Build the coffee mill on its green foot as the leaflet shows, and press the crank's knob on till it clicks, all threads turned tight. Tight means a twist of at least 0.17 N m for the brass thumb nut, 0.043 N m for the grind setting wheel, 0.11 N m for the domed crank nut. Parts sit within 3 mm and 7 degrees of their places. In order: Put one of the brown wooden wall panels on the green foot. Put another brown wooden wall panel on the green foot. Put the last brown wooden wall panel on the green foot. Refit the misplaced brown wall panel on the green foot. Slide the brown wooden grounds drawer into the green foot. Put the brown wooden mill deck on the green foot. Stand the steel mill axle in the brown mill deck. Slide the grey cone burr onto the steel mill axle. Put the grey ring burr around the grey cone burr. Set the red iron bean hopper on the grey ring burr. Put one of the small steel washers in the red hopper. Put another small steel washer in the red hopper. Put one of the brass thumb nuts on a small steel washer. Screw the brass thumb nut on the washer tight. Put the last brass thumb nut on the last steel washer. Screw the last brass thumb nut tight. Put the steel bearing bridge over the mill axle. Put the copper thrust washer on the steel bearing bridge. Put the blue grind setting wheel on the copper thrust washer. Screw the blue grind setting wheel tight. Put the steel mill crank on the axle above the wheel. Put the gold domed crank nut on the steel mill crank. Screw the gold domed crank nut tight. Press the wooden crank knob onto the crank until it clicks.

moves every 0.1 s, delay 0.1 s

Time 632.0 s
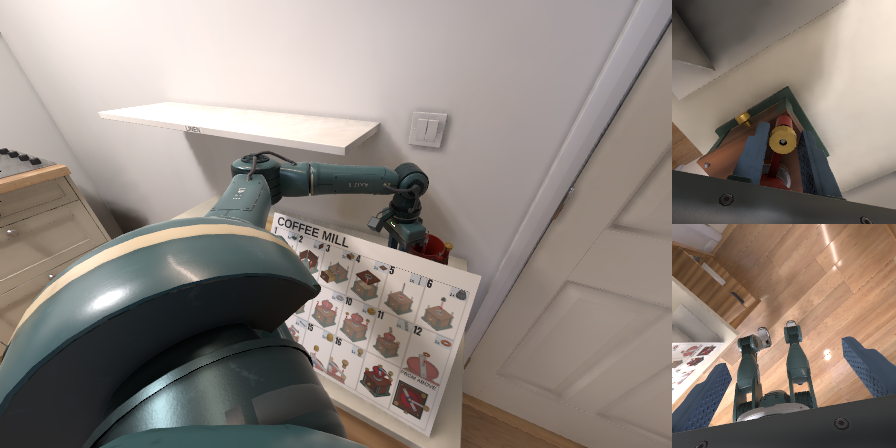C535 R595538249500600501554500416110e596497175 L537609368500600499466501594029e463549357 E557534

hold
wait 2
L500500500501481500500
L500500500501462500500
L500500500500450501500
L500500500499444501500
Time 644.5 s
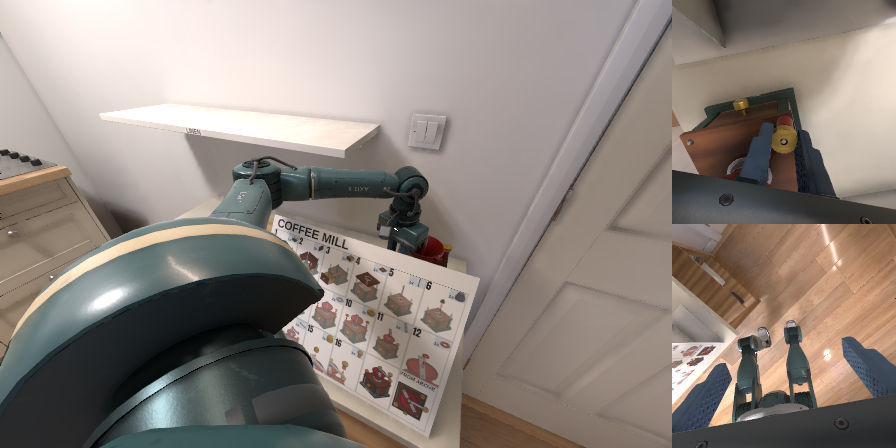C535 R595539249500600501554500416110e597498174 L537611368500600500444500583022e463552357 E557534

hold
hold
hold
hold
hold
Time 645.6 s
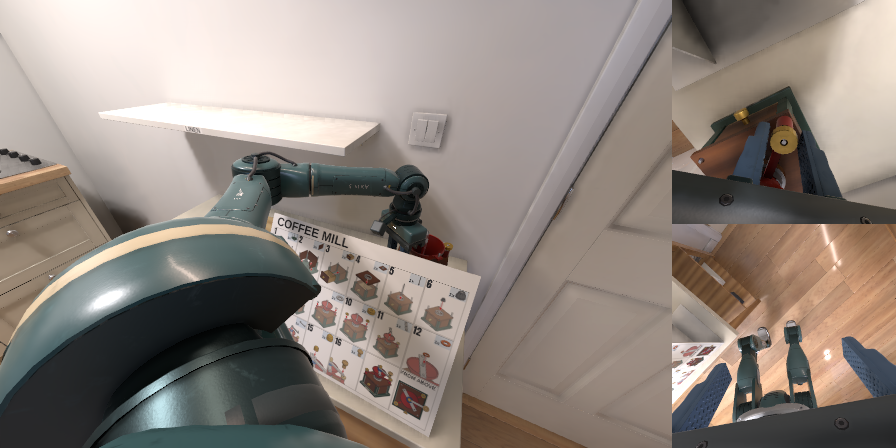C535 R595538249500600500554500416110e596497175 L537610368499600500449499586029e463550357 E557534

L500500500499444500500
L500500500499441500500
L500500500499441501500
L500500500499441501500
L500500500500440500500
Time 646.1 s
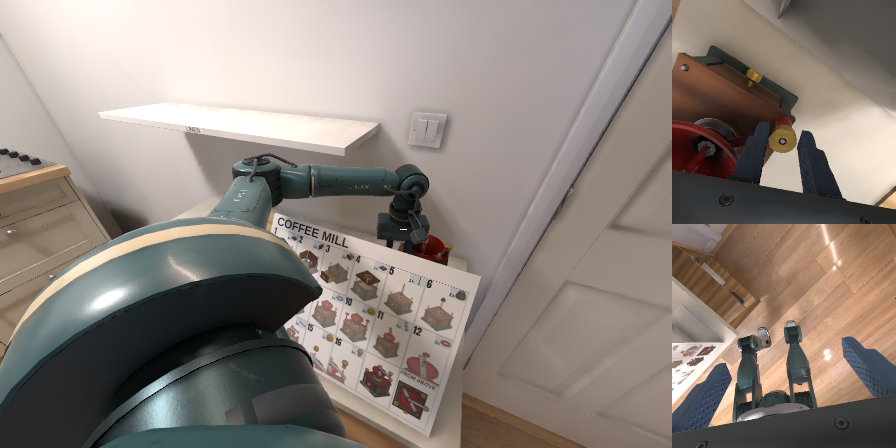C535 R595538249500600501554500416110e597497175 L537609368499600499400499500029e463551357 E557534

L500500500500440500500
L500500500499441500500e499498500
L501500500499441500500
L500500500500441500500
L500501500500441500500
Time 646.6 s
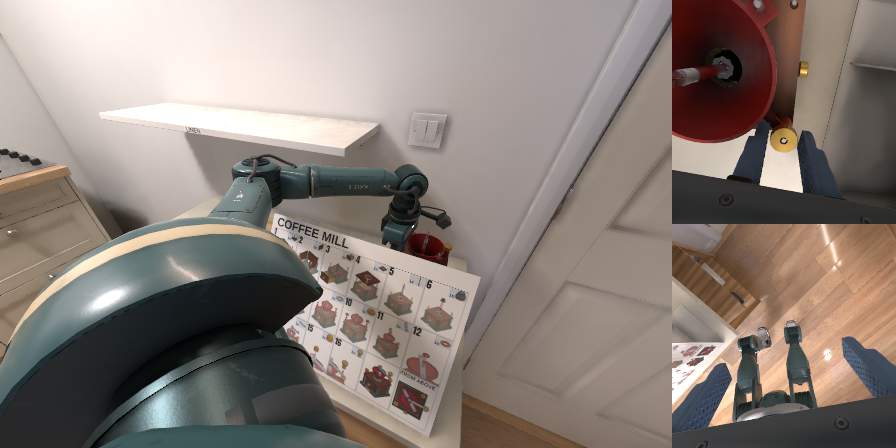C535 R595538249500600501554500416110e597497175 L537610368500600499455499411029e463551357 E557534

L500500500499441500500
L500500500499441500500
L500500500499440500500
L500500500499440500500e499498500
L500500500499441501500
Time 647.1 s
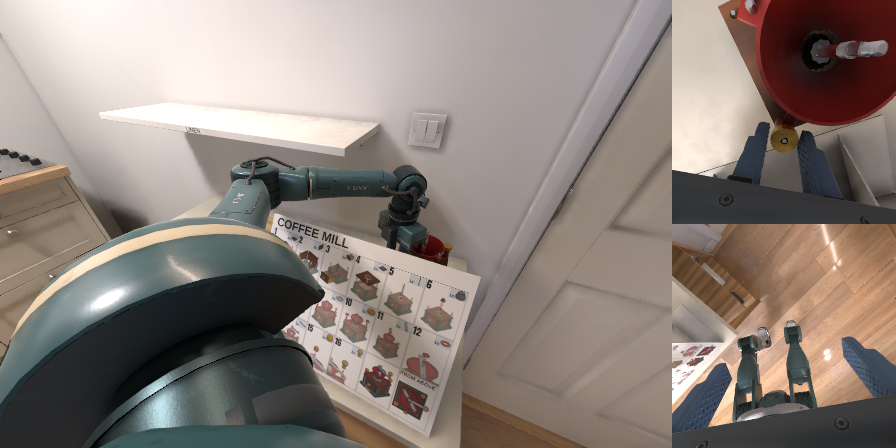C535 R595538249500600500554500416110e597497174 L537610368501600499559499419029e462552357 E557534

L500500500499441501500
L500500500500441500500
L500500500500441500500
L500500500499441500500
L501500500499441500500
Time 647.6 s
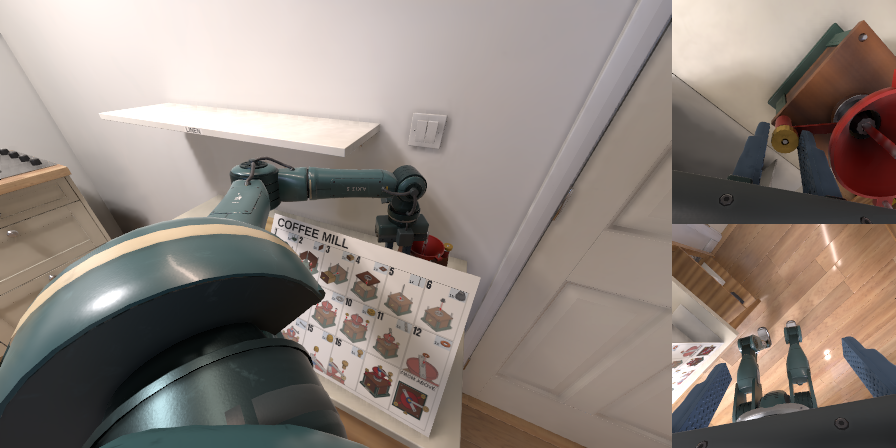C535 R595539249500600501554500416110e597497175 L537610368501600500599499515029e462552357 E557534

L500500500499442501500e501499500
L500500500499446501500
L500500500500454500471
L500500500500473500500
L500500500500490500500
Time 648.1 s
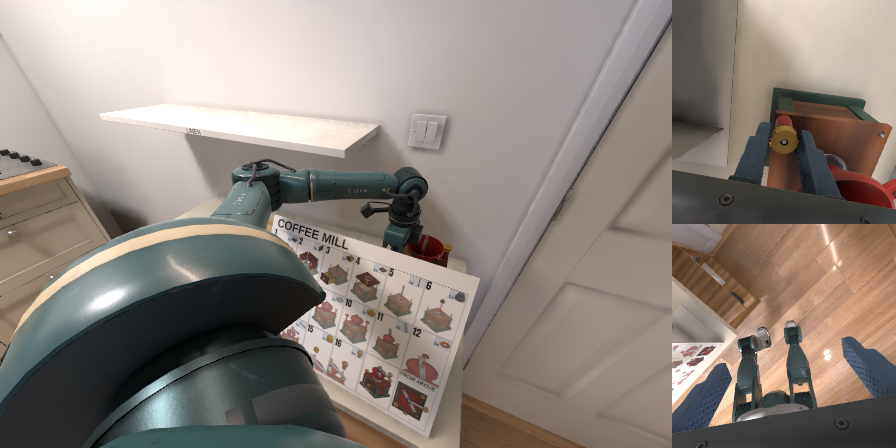C535 R595539249500600501554500416110e597498174 L537611368500600501546499589025e462553356 E557534

hold
hold
hold
L500500500500519500500
L500500500500539501500
L500500500500551501500
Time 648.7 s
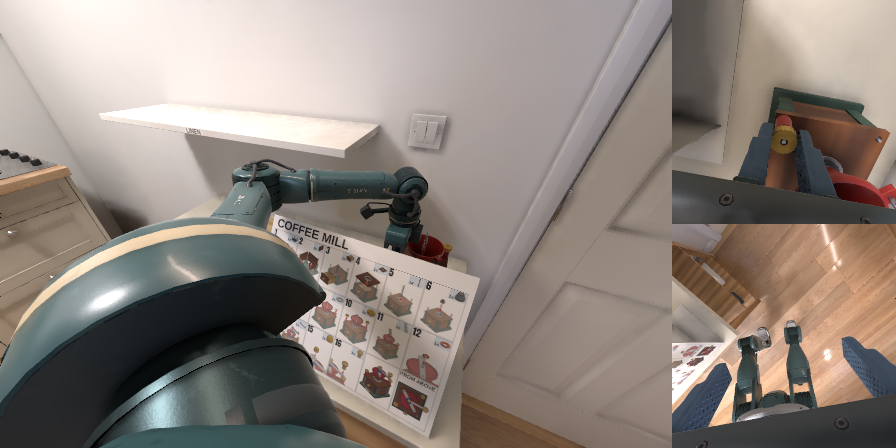C535 R595539249500600501554500416110e597498174 L537611368500600501551499586023e462553356 E557534

L500500500500556500500
L500500500500558500500e500495501
L499500500501559500500
L499500500501559499500
L499500500500560500500
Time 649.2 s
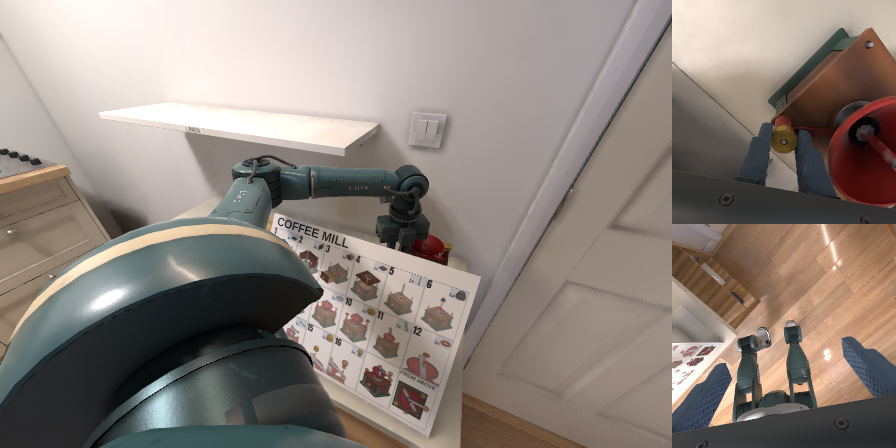C535 R595538249500600500554500416110e596497175 L537610368500600500600500501023e463551357 E557534

L500500500501560500500
L500500500501559500500
L500500500500559499500
L500500500500559500500
L500500500501559500500
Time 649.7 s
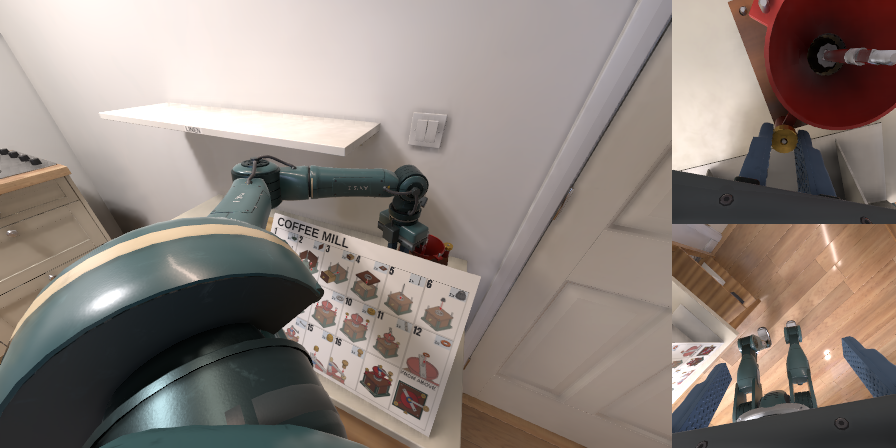C535 R595538249500600501554500416110e596497175 L537610368500600500547500412022e463551357 E557534

L500500500501559499500e499497500
L500500500501560499500
L500500500501560500500
L500500500501559500500
L500500500501559500500
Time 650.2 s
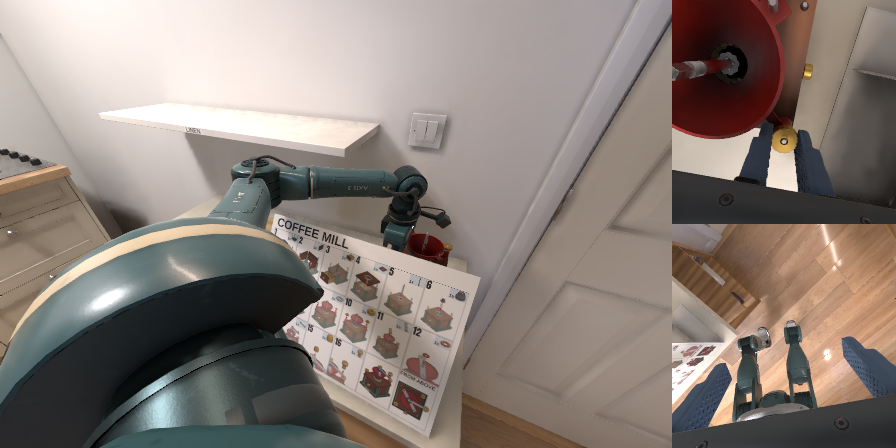C535 R595539249500600500554500416110e597497174 L537610368500600499443500418022e463551357 E557534

L499500500501560499500
L499500500501560499500e498498500
L499500500501559500500
L499500500501559500500
L499500500501559500500
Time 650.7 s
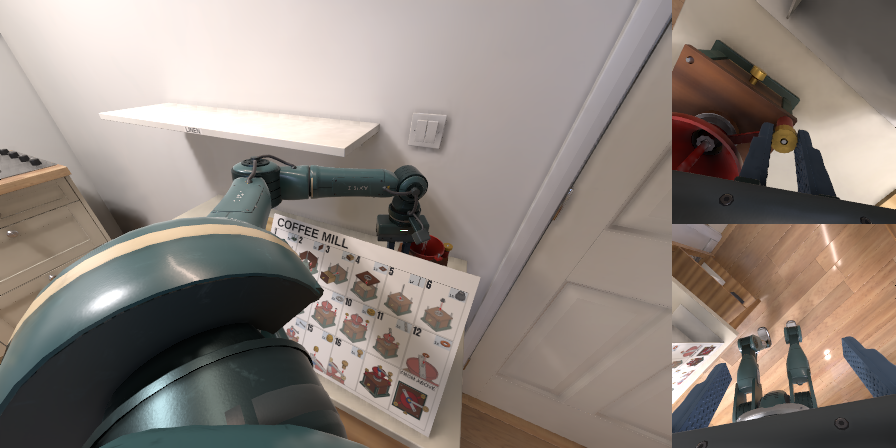C535 R595539249500600500554500416110e596497174 L537610368500600499401500513022e463551357 E557534

L499500500501558500500
L499500500501554500500e499497500
L499500500500546500510
L499500500500528500507
hold
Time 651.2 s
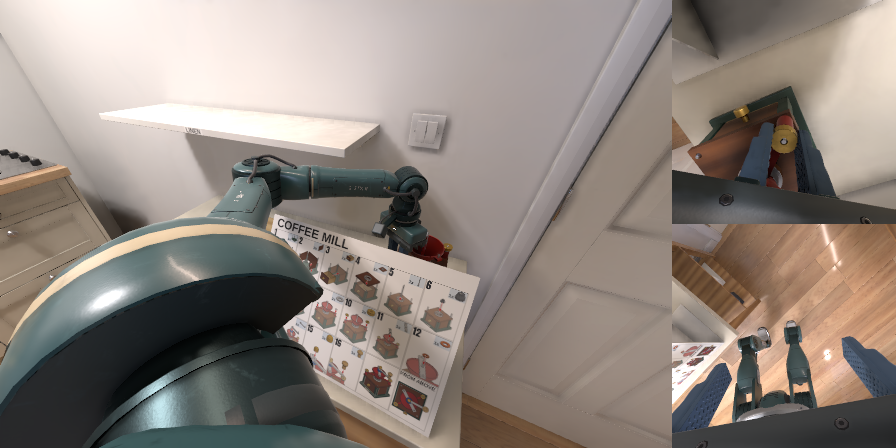C535 R595539249500600501554500416110e597498174 L537611368500600499458500591026e463551357 E557534

hold
hold
hold
L500500500501481500500
L500500500501462501500
L500500500500450501500
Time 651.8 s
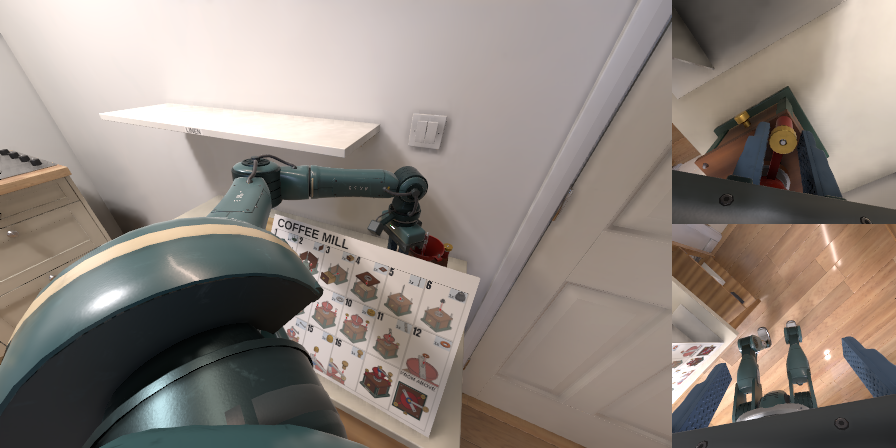C535 R595539249500600500554500416110e597498174 L537611368500600500456500590029e463551357 E557534

L501500500499444500500
L500500500499441500500e499499500
L500500500499441500500
L500500500500441500500
L500500500499440500500
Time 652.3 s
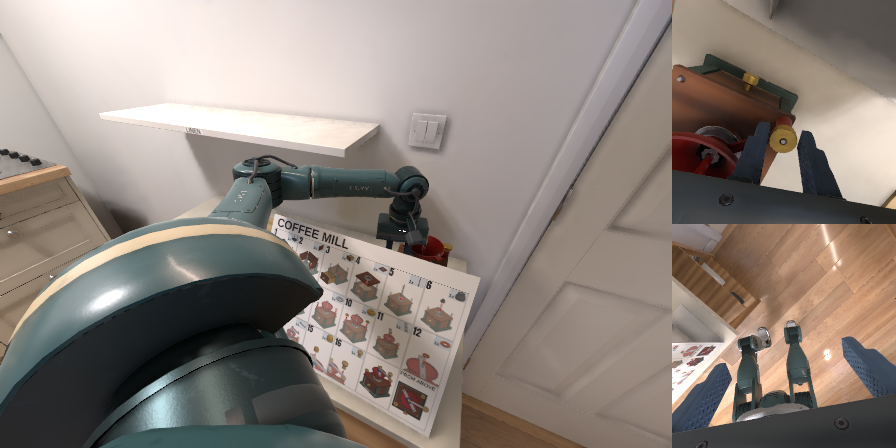C535 R595539249500600501554500416110e597498174 L537610368499600499401499511029e463551357 E557534

L500500500499440500500
L500500500499441500500
L500500499499441500500e499499500
L500500500499441500500
L500500500500441501500
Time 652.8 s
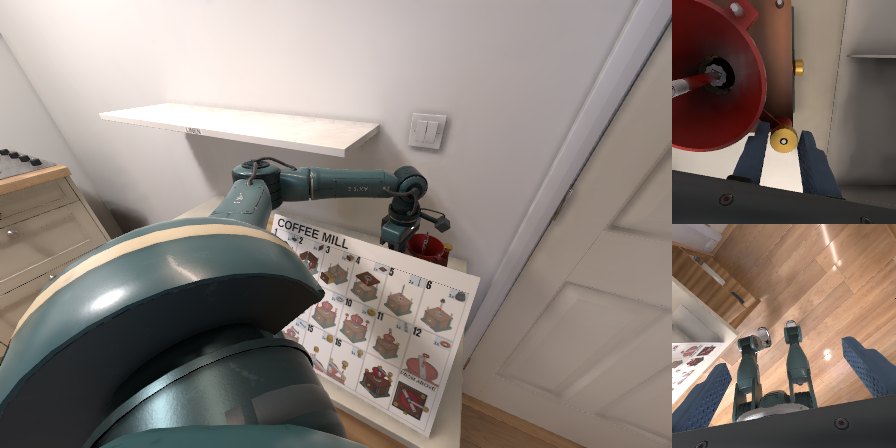C535 R595539249500600501554500416110e597498174 L537611368500600499445499416029e463552357 E557534

L500500500499441501500
L501500500499441500500
L500500500500440500500e498498500
L500500500500440500500
L500500500499441500500
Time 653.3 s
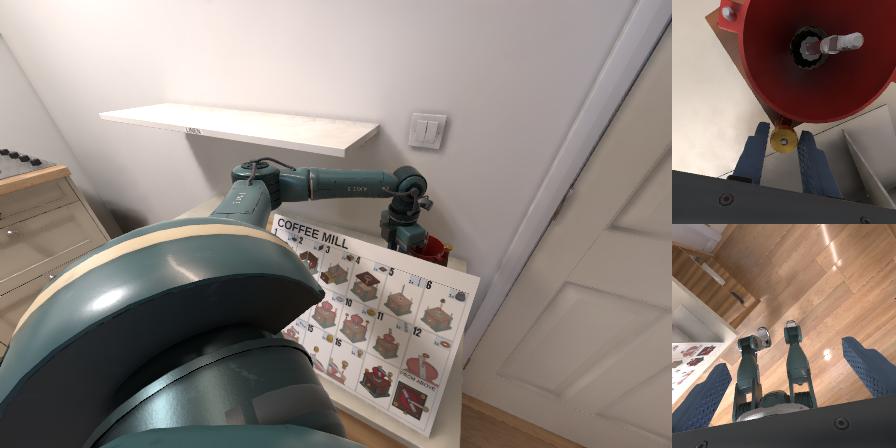C535 R595539249500600500554500416110e597498174 L537610368501600499550499413029e462552357 E557534

L500500500499441500500
L500500500499441501500
L500500500499441500500
L500500500499441500500e499499500
L500500501499441500500
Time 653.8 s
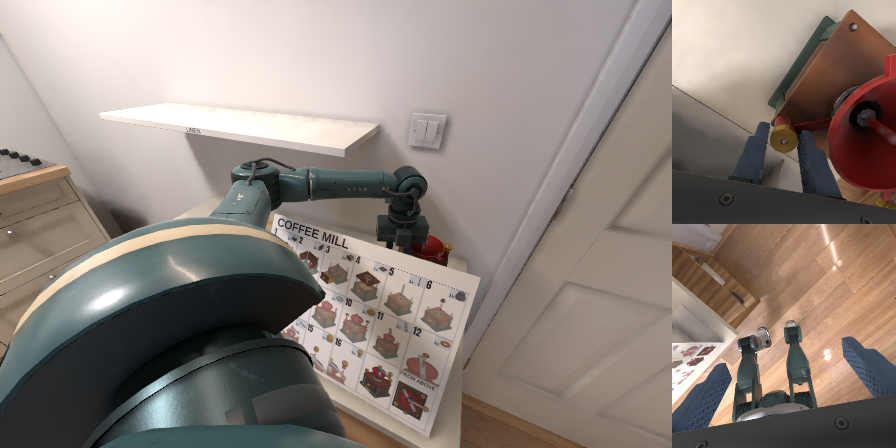C535 R595539249500600501554500416110e597497174 L537610368501600500600499504029e462553356 E557534

L500500500499441501500
L500500500499446501500
L500500500500455500471
L500500500500473500500
L500500500500490500500
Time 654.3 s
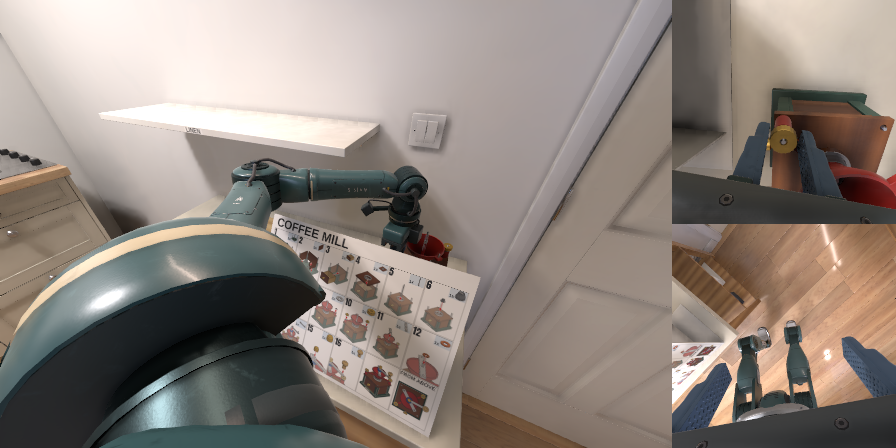C535 R595539249500600501554500416110e597497174 L537610368500600501550499586025e462553356 E557534

hold
hold
hold
L500500500500517500500
L500500500500535501500e502495501
L500500500500546501500
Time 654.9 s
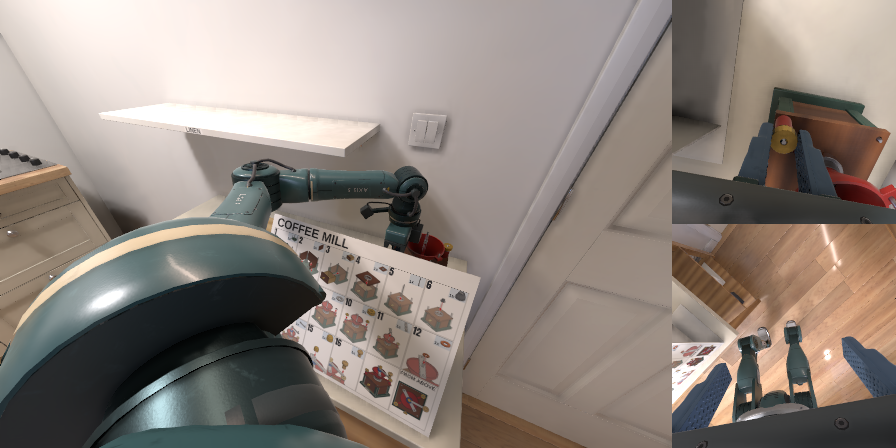C535 R595539249500600501554500416110e597497175 L537610368500600501551499586023e462553356 E557534

L500500500500550500500
L500500500500553500500
L500500500501554500500
L500500500501554499500
L500500500501553499500
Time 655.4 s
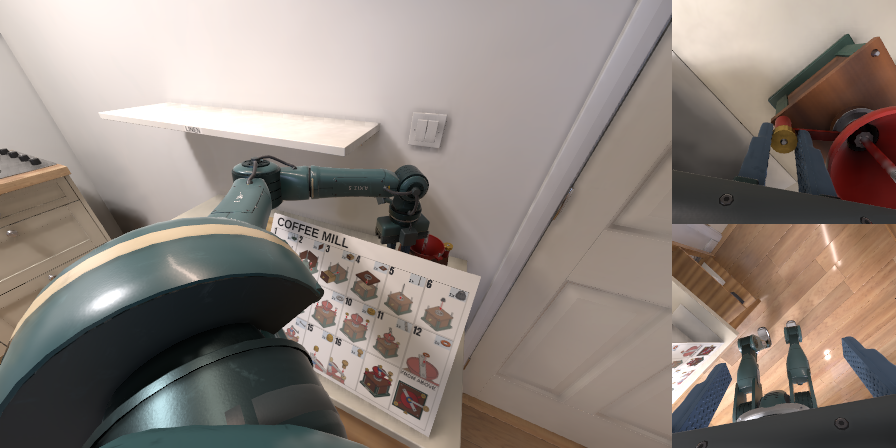C535 R595538249500600501554500416110e596497175 L537610368500600500599500511023e463551357 E557534

L500500500500553500500
L500500500500554500500
L500500500501554500500
L500500500501554499500e499497500
L500500500501554499500
